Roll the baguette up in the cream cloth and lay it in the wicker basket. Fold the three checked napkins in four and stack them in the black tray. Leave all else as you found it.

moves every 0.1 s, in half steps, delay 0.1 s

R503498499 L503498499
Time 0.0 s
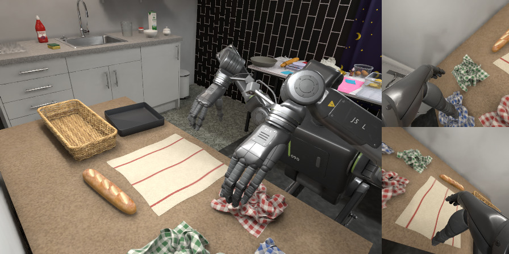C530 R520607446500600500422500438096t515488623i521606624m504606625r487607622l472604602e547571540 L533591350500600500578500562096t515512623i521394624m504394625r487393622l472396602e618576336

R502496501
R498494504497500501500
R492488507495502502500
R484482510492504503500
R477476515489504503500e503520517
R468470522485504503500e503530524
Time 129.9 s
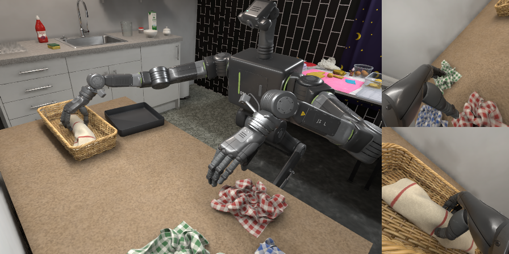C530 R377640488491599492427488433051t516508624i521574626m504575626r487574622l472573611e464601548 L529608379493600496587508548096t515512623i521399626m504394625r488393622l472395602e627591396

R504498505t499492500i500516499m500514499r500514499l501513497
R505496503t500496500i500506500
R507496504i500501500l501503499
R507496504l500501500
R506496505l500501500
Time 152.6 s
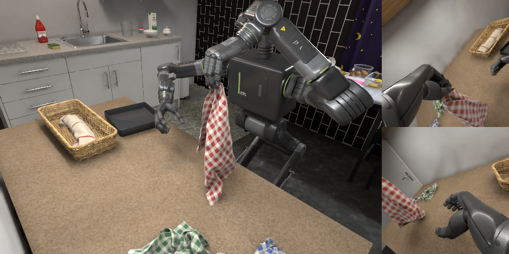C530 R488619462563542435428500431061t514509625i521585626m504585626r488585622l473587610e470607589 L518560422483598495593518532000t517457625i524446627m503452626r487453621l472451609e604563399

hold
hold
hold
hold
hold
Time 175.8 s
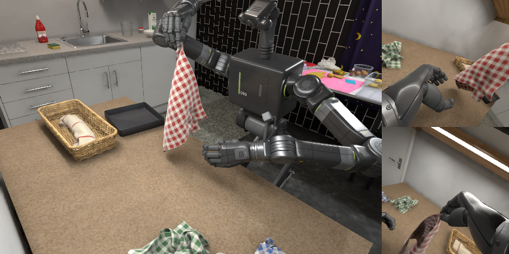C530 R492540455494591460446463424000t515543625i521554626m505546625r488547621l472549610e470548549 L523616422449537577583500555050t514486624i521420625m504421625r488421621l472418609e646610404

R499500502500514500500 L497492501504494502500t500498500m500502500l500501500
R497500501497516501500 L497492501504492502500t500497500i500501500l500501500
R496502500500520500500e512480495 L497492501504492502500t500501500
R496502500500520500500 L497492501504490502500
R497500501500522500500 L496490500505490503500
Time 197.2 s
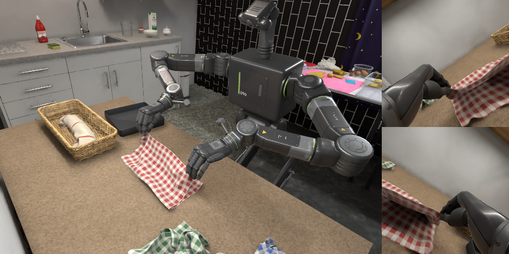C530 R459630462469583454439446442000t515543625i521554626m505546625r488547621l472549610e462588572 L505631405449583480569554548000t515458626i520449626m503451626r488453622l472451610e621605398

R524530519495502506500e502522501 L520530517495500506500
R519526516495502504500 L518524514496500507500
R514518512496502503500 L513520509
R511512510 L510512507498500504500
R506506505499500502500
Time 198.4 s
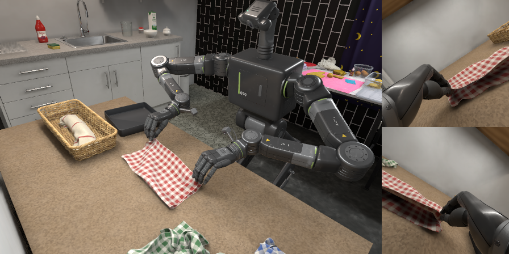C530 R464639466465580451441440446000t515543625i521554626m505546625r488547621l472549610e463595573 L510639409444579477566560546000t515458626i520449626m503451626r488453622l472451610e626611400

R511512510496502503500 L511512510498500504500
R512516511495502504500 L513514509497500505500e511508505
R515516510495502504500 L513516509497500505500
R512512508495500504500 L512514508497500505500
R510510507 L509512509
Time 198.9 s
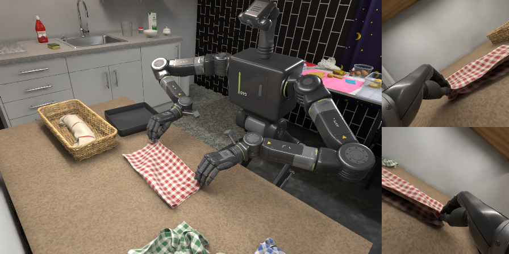C530 R467642468462577449442437448000t515543625i521554626m505546625r488547621l472549610e463598573 L512642411441577475564563545000t515458626i520449626m503451626r488453622l472451610e628613401

R505506507 L506506505
R503502504 L504500505497500501500
hold
hold
hold
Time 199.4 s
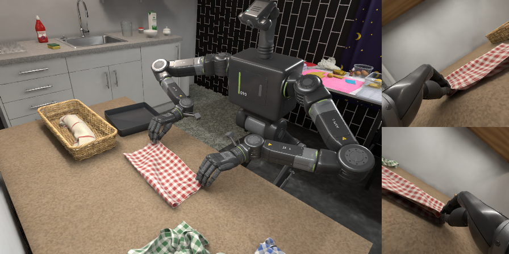C530 R467643469462576448443436449000t515543625i521554626m505546625r488547621l472549610e464600574 L513643412441576474563564544000t515458626i520449626m503451626r488453622l472451610e630615402

hold
Ri499490496r500501500 Lr500499500
Rt501508497i499495498m499503500r499505501l499505500 Lt501489496i500505498m501500499r499494500l499495500
Rt500494499i500506499m499514501r500510501l499511501 Lt501504499i501491501m501489500r499488501l499488501
Rt500485500i500514500m500518501r499521502l500517500 Lt500514499i500486500m501485500r500485500l500482500
Rt500482500i500512499m500514500r500515500 Lt500517499i500485500m501487499r500484500
Rt500487500m500511500r500510499l501506499 Lt500513500i500491499m500491500r500490499l501494499
Rt500495500m500506500r501503499l501505499 Lt500505500r500495500l501496499
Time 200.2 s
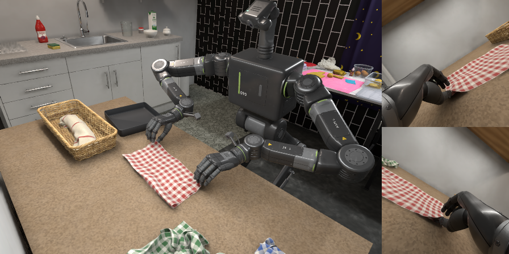C530 R467643469462576448443436449017t515531625i521565626m504562625r487565623l472565610e464600574 L513643412441576474563564544017t515469625i521436626m504437625r487437622l472435610e630615402

hold
Ll500497500
hold
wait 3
R504496502
R504496505 L505496503
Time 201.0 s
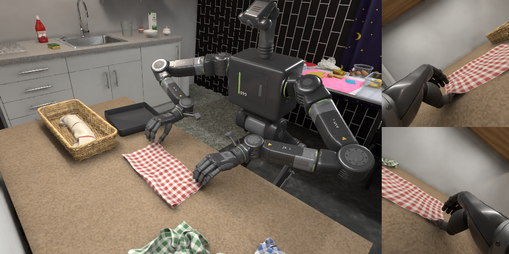C530 R467643469462576448443436449027t515526625i521568625m504568625r488568622l473570609e464600574 L513643412441576474563564544026t515474625i521432625m504433625r487432622l472430609e630615402

R508494506 L508494506
R512492511 L512492511
R516486513 L516486513
R518482514 L518482514
R520474515 L520474515
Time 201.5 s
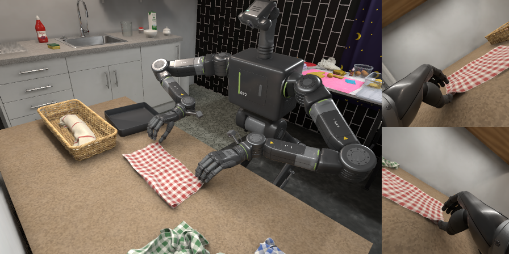C530 R470642471462576448443436449027t515526625i521568625m504568625r488568622l473570609e464600575 L516642413441576474563564544026t515474625i521432625m504433625r487432622l472430609e631615402

R520466515e499486506 L518466514
R518456514e497478505 L516456513
R514454512e497476505 L514454512
R508468506 L510466507
R503484504
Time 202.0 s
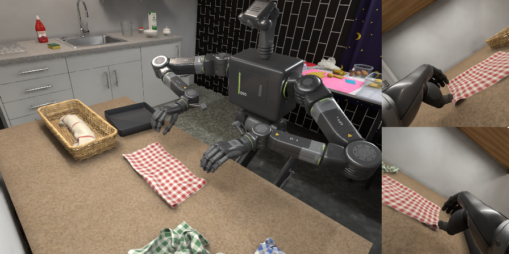C530 R474633474461576448443436449027t515526625i521568625m504568625r488568622l473570609e464596576 L519633416440576474563564544026t515474625i521432625m504433625r487432622l472430609e633611401

hold
R502498501
hold
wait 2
Re505520507
Re511540514
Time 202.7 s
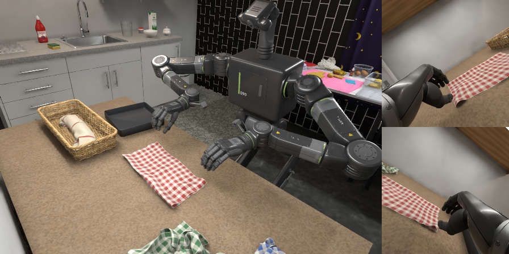C530 R474632474462576448443436449027t515526625i521568625m504568625r488568622l473570609e464595577 L520632416441576474563564544026t515474625i521432625m504433625r487432622l472430609e633610401

Re515552519
Re517552520
Re519552516
Re520552515
Re520552513
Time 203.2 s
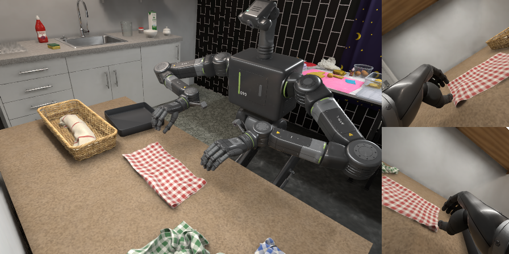C530 R474632474462576448443436449027t515526625i521568625m504568625r488568622l473570609e467606581 L520632416441576474563564544026t515474625i521432625m504433625r487432622l472430609e633610401

Re525554513
Re526554511
Re528554507
R502498501e530554507
Re534556504
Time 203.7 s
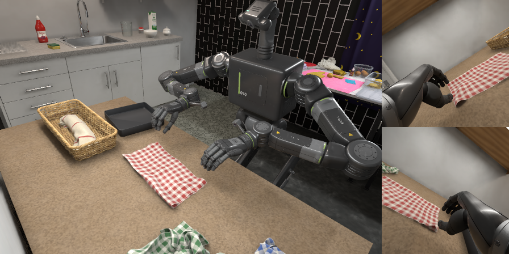C530 R474632474462577448443436448027t515526625i521568625m504568625r488568622l473570609e473619584 L520632416441576474563564544026t515474625i521432625m504433625r487432622l472430609e633610401

Re538558504
R501498498t500496500i500503500m500503500r500503500l500504500e535552502 L502498501t500503500i500497500m500496500r500496500l500496500
R498496495502494501500t500491500i500509500m500509500r500509500l500509500e516524499 L502492496501498498500t500507500i500493500m500493500r500493500l500493500
R497494487506488501500t500486500i500514500m500514500r500514500l500514500e495494497 L505488491502496496500t500506500
R498492479512480499500t500483500i500516500m500516500r500516500l500516500 L506482485503496495500
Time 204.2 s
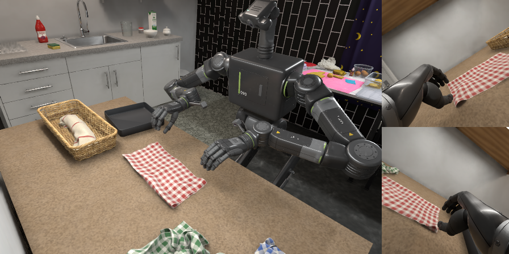C530 R474632473462577448443437448034t515522625i521572625m504572625r488572622l472574609e480631584 L520632416441576474563564545033t515477625i521429625m504429625r487428622l472426609e633610401

R499488472513476497500t500482500i500517500m500517500r500516500l500513499 L508478480503494495500
R499488468515472497500t500487500i500512500m500512500r500513500l501508498 L509476478502494492500
R499490468517468497500l500505498 L510476476503494490500
R498490465517468497500 L508474475503494490500
R498490465517468497500 L509476473502492492500
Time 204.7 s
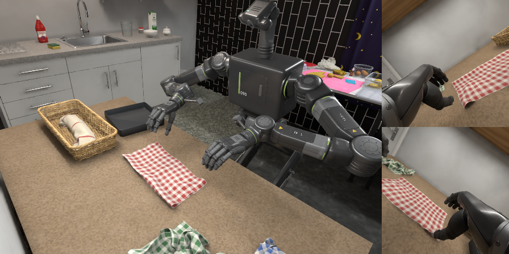C530 R474631467474583451455445430079t515500625i521594625m504593625r488594622l473592608e474623581 L522627411447580473564559549040t515480625i521425625m504426626r487425622l472423609e634605399

R499492466517468497500 L509478473502492492500e504472493
R499492466517468497500 L509480473503494490500
R501492467517468497500 L509482473503494490500
R502492465517468497500 L509484473504494493500
R502494465517468497500 L507486472504494493500
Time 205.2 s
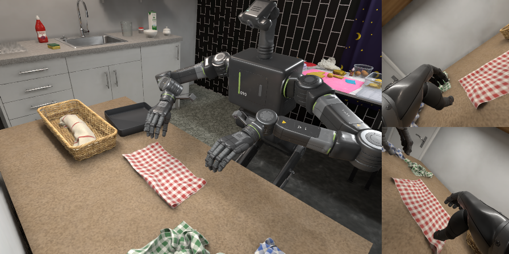C530 R474630458488591459476457413080t515499625i521594625m504594625r488595622l472594607e468613574 L524623404455585473566552554040t515480625i521425625m504426626r487425622l472423609e635599398

R500496464517468497500 L507486470505496491500
R500496464517468497500 L508488471505496491500
R502496465516468499500 L508490471505496491500
R504496466515468501500e493476444 L506490471505496491500
R505500464514468503500e496480442 L505490469505498491500
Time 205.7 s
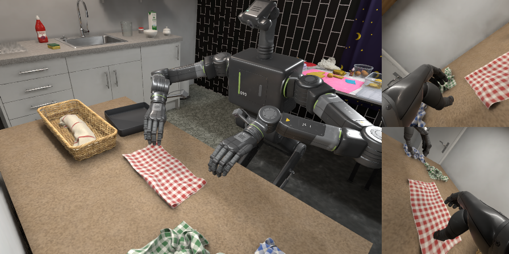C530 R474629449499596471501471404080t515499625i521594625m504594625r488595622l472594607e464606562 L526621397462589474567545559040t515480625i521425625m504426626r487425622l472423609e636596398

R506502462513468502500e499484436 L505490469505498491500
R507508461512466504500 L507490468505498491500
R506512462513466505500 L506490467505496491500
R506516462512466506500 L505490469505496491500
R508520463512466506500 L505492469505496491500
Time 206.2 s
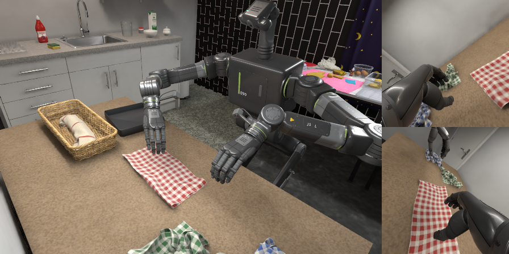C530 R475631440503599483529483406080t515499625i521594625m504594625r488595622l472594607e464603546 L527619389470593478569538562040t515480625i521425625m504426626r487425622l472423609e636593398

R507522465511466505500 L506494467504498493500
R507526470513466505500 L504494466504498493500
R506532476512468504500 L503494468505496491500
R506536483509474505500 L501494471504496493500
R504538488506480505500 L501496476504498493500
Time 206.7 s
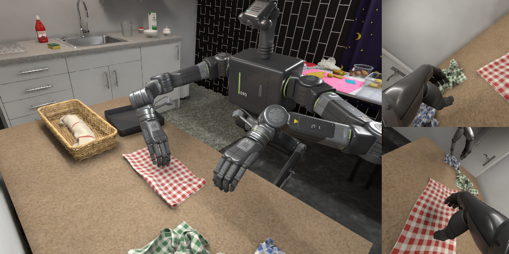C530 R477638432503600495555494417080t515499625i521594625m504594625r488595622l472594607e469602529 L529618380477595481570530565040t515480625i521425625m504426626r487425622l472423609e635591397

R503534495504488505500 L501496485
R501526498501492503500 L500496491
R502514501 L502496496500498500500
hold
hold
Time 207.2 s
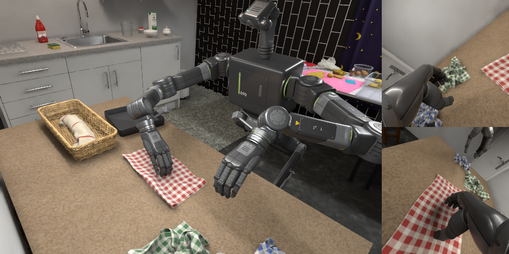C530 R478645430500600498564498423080t515499625i521594625m504594625r488595622l472594607e473604523 L529618376480596482570526567040t515480625i521425625m504426626r487425622l472423609e634591397

hold
hold
hold
R498498504 L498498504
hold
R498498504 L498496504
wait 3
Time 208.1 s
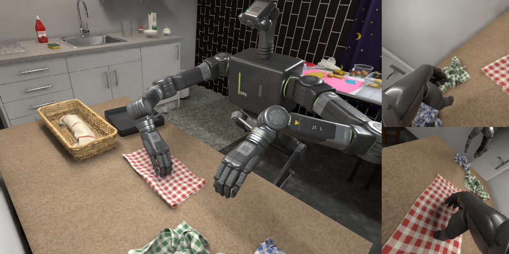C530 R477645430500600498564498423080t515499625i521594625m504594625r488595622l472594607e473604523 L529618376481596482569526567040t515480625i521425625m504426626r487425622l472423609e634591397

hold
R501500503
R501504503
R499506502
R499506502
R501506503
R501506503
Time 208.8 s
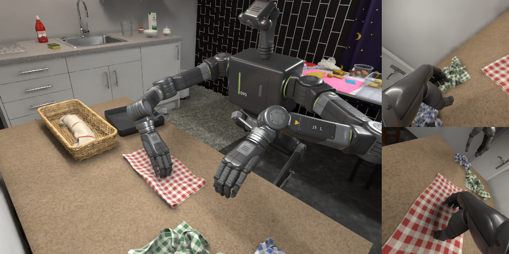C530 R477647430500600498564498423080t515499625i521594625m504594625r488595622l472594607e473605523 L529618376480596482569526567040t515480625i521425625m504426626r487425622l472423609e634591397

R501506503
R501508503
hold
hold
Rm500501500
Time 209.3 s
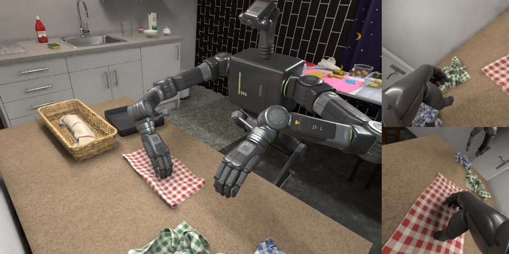C530 R478647430500600498564499423081t515498624i521594625m504594625r488595622l472594607e473605523 L529618376480596482569526567040t515480625i521425625m504426626r487425622l472423609e634591397

Rt501502500
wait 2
Rt501503500i500499500m500499500l500498501
R498506504t500506500i500495500m500495500r500496500l500495502
Rt500507500
Rt500508500i500495500m500494500r500496500l500495501
Ri500495500m500495500r500496500l500496500
Rt500508500i500495500m500495500r500496500l500496500
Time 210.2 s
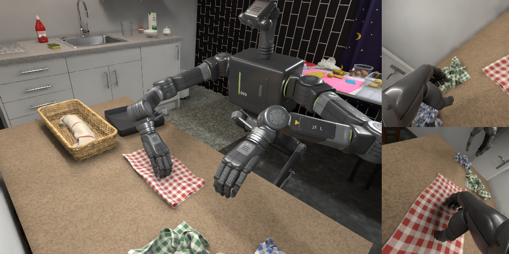C530 R477648430500600498564499423073t515501624i521588625m504590625r488591622l473587610e473605523 L529618376480596482569526567040t515480625i521425625m504426626r487425622l472423609e634591397

R501504503t500508501i500495500m500495501r500496500l500496500
Rt500508501i500495500m500495501r500496500l500495500
Ri500495500m500495500r500496500l500496500
Ri500495500m500495500r500495500l500496500
Ri500495500m500495500r500495500l500496500
